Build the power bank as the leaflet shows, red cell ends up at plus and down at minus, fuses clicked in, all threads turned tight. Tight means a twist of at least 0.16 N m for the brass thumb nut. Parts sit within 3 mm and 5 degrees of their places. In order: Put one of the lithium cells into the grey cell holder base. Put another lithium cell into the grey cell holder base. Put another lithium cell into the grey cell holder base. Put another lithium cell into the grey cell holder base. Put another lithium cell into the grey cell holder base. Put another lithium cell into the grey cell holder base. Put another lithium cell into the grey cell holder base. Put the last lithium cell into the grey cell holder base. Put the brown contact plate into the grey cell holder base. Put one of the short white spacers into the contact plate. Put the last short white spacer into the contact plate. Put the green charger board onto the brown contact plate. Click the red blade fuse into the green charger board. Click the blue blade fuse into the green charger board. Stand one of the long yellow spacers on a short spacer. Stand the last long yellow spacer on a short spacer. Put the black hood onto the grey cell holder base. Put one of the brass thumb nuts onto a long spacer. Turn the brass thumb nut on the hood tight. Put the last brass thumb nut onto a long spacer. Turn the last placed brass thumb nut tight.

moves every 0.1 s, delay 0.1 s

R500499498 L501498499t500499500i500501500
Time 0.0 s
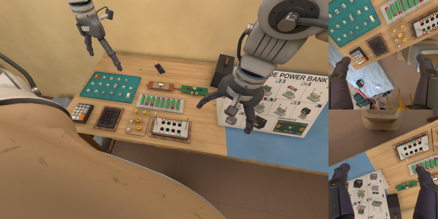C556 R543588302500600500418500557126t500426646i500574647e574511259 L446581358500600500582500443126t500575646i500426647e415487316 E535556

L518499526511510498500t500488500i500512500
L546499570528527494500i500512500
L565493599540537495500t500490500i500511500
L569482604545538499500t500493500i500511500
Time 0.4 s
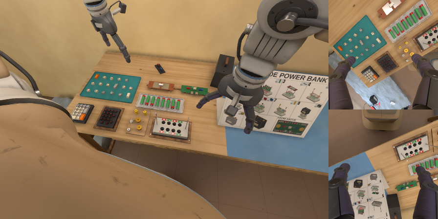C556 R544588302500600500418500557126t500426646i500574647e574511259 L458581378508597523566512426109t500563646i500437647e419488320 E535556

L568469601549536504500t500494500i500511500
L554466576543527506500t500495500i500511500e538509516
L529477537525514504500t500494500i500504500e523505508
L509490509t500493500i500504500e507503503
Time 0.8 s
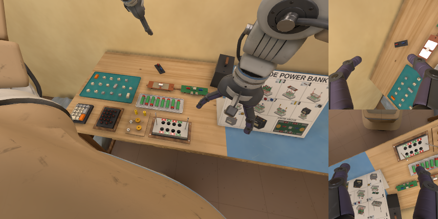C556 R543588302500600500418500557126t500426646i500574647e573511258 L483570415522571567529561426089t500556647i500450647e436492328 E535556

L501496499503501499500t500492500i500504500e501503502
Lt500499500i500509500
R501499498 Lt500504500i500501500
Lt500499500i500500499
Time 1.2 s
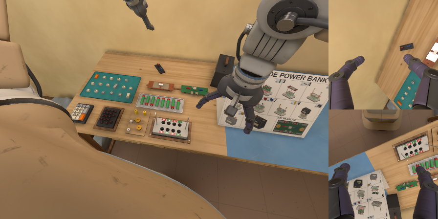C556 R543588302500600500418500557126t500426646i500574647e573511259 L484569417524568569528564428077t500550647i500456647e437492329 E535556

Lt500496500i500505500
L500499497t500481498i500526496
Lt500498499i500498500
Lt500503500
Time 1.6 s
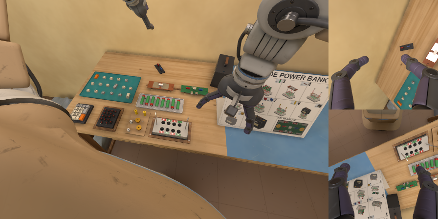C556 R543588302500600500418500557126t500426646i500574647e573511258 L484569416524568569528564428054t500540646i500468646e437492329 E535556

hold
hold
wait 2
L500497497
L500496496
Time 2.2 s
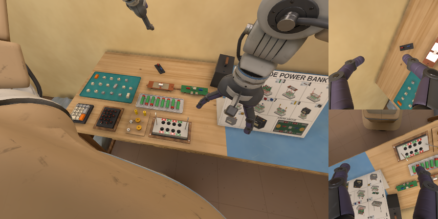C556 R543588302500600500418500557126t500426646i500574647e573511258 L484569416524568569528564428075t500546646i500454647e437492329 E535556

hold
hold
hold
L500498497501500501500
hold
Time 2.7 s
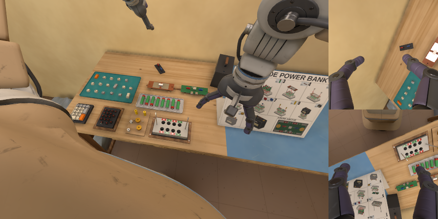C556 R543588302500600500418500557126t500426646i500574647e573511258 L484569416524568569528564428075t500546646i500454647e437492329 E535556

hold
hold
hold
L499497499500500499500
L493495500500497498500
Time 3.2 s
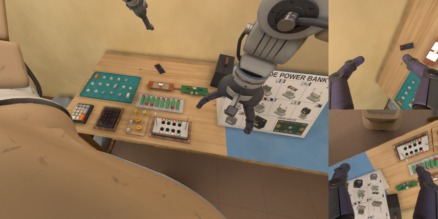C556 R543588302500600500418500557126t500426646i500574647e573511258 L484569416523568570528564429075t500546646i500454647e437491328 E535556

L485491501500494496500
L477487502499490493500
L469485503498487490500
L462483502497484487500
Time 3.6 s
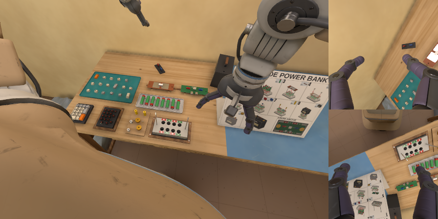C556 R543588302500600500418500557126t500426646i500574647e573511258 L476565417521567571540561431075t500546646i500454647e433491327 E535556

L456483501497482485500e473500491
L453485498496479482500e471501489
L450488496495477479500e467505488
L450494492493475476500
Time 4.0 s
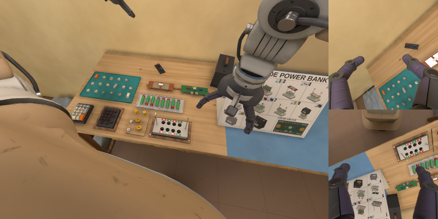C556 R543588302500600500418500557126t500426646i500574647e573511258 L458559418517566573570544444075t500546646i500454647e420491322 E535556

L452501488491474473500
L458507484490474470500
L467514480488474468500
L479521478485475466500
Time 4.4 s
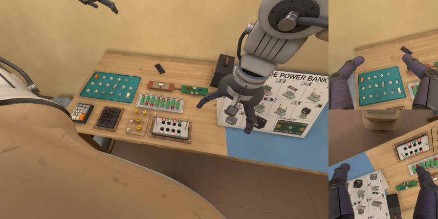C556 R543588302500600500418500557126t500426646i500574647e574511258 L439561413519569570596503472075t500546646i500454647e403497316 E535556

L492530475482476464500
L502540472479478466500
L513548468476480468500e482545501
L527552463473482470500e488548505
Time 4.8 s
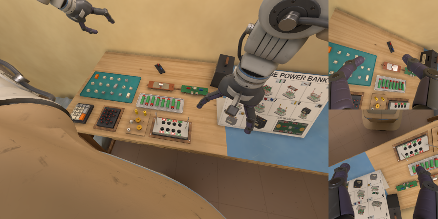C556 R544588302500600500418500557126t500426646i500574647e574511259 L436576403533574559587452511075t500546646i500454647e390512312 E535556

L544550460471485472500e495548510
L557542457470489475500e505546517
L569532454469492478500
L576523451469496482500e521539526
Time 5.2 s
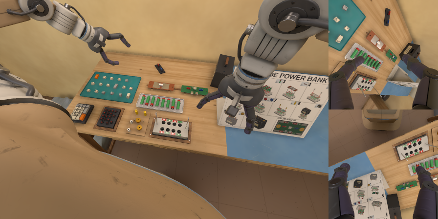C556 R544588302500600500418500557126t500426646i500574647e574511259 L457596386553577535558436551075t500546646i500454647e387531315 E535556

L579514448469499486500e528530529
L576505446471502491500e535520532
L569498445473503497500e539512531
L560493445476504502500e542502530
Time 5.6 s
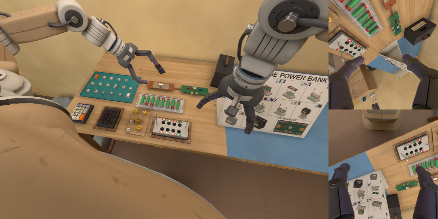C556 R544588302500600500418500557126t500426646i500574647e574511258 L489602363566575502547456576075t500546646i500454647e397543326 E535556

L547491448481505507500e543491528
L536490452485505511500e543484524
L524490459489503515500e543478521
L514491466493501517500e540474515
